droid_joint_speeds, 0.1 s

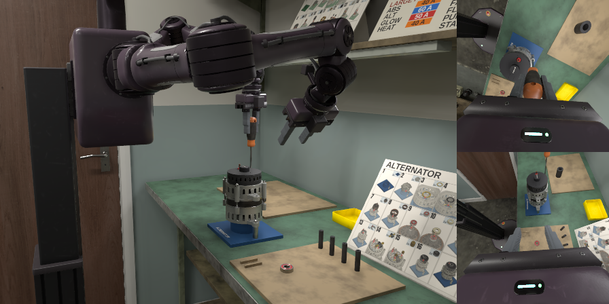R joints 93 81 -83 105 -77 43 33, 431 -270 366, 0 71 -71, 100 0 0, 50. L joints 125 22 -120 93 -73 30 89, 512 111 344, 0 1 -100, 93 37 1, 32. Torso joints 888. Base. Camera -87 -1055 494, 40 90 -17, 91 -40 0

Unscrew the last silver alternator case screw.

[0.04, 0.00, 0.03, 0.00, -0.06, 0.02, 0.01, 0.55, 0.05, -0.02, 0.00, -0.01, -0.03, 0.05, 2.22, 0.79, -0.022, 0.000, 0.000, 0.00]
